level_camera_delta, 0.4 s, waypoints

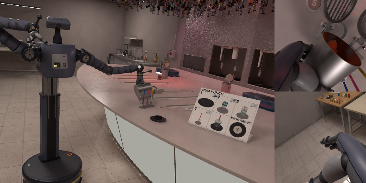R -579 96 1378, 78 56 -28, -38 7 -92, 96, tips 15 -12 123, 21 106 124, 4 106 125, -13 107 122, -28 104 102. L 95 456 2022, 14 51 -85, 0 -86 -52, 81, tips 18 8 124, 20 -87 125, 4 -88 127, -13 -90 122, -28 -87 109. Base. Camera 584, 2 23 97, 100 -10 0

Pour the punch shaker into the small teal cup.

R498500500500500500500 L497493500498501504485t499455502i500534494m501523496r501505500l501501500 B500500500
